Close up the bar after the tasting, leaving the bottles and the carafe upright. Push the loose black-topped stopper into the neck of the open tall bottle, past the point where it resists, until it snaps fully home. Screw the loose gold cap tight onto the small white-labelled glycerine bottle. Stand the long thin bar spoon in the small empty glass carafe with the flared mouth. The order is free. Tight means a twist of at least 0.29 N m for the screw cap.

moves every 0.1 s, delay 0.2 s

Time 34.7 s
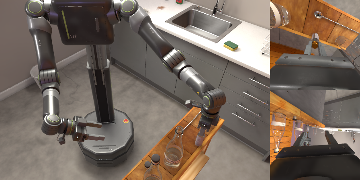C545 R462709392587546516472520594070e392685454 L573712394500600499546500589022e543663462

hold
R497498503
hold
R498498503
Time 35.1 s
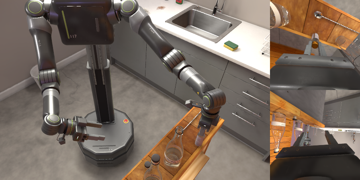C545 R462709392587546516472520594070e392685454 L573712394500600499546500589022e543662462

hold
R499499502 L498499502
L498499502500502500500
L498499502500514500500
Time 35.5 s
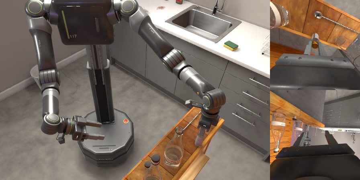C545 R461708393587546516472520594070e392685455 L573712394500600499546500589022e543662462

L498499502499526500524
L498499502500521500500
L498499503500508500500
hold
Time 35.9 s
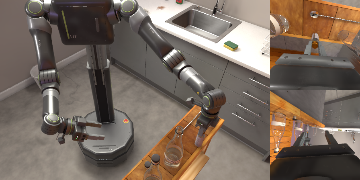C545 R461709393587546516472520594070e392685455 L573712394500600499567501575022e543663462

hold
hold
hold
hold
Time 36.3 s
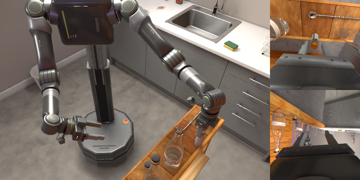C545 R461709393587546516472520594070e392685455 L573712394500600499569501572046e543663462

L498497502
L498490503500499500500
L498480505499497501500
L494470508497488504500
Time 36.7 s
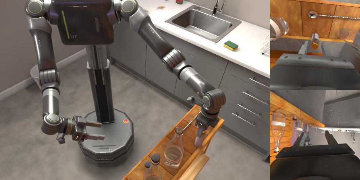C545 R461709393587546516472520594070e392685455 L573712394500600499569501573046e543663462

L489466511496479506503
L480471511496473508500
L472480509496469510500
L465489506496468510500
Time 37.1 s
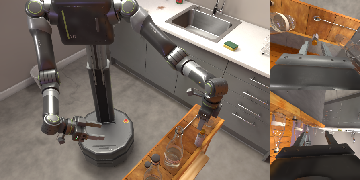C545 R461709393587546516472520594070e392685455 L569699396495600494550508586046e547662466

L460495503497468510504
L457501500498468510500
L455505497498468510500
L453509494499467510500
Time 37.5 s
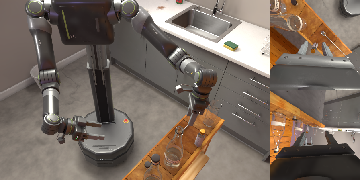C545 R461709393587546516472520594070e392685455 L554695398486598483503517598050e551668474

L453512492500467509500
L454515488500468509500
L455516484499468509503
L458517480499467508500
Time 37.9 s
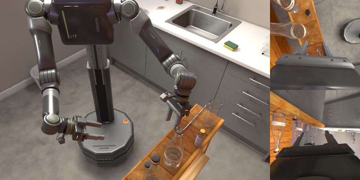C545 R461709393587546516472520594070e392685455 L534700394483595474453515587050e544678475

L460519477500467508504
L465519472499467507500
L471519467499468506500
L480517465498471506500
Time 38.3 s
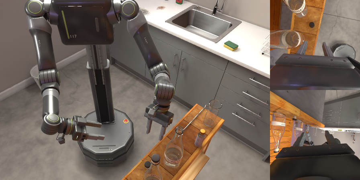C545 R461709393587546516472520594070e392685455 L516709384487593465415507553054e528688471

L489514466498475505500
L497509473498483503500
L501504482499492501500
L501501492499497500500
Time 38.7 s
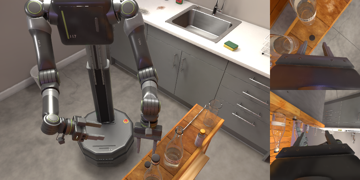C545 R461709392587546516472520594070e392685455 L509716369494591460401500514054e513688463

L500498498
hold
hold
hold
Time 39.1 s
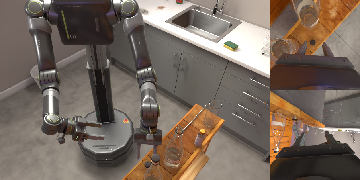C545 R461709393587546516472520594070e392685455 L509717365496591459400500509054e511685459

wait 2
L502506501500500500497
L504515500500500500495
L504521500
L503522500
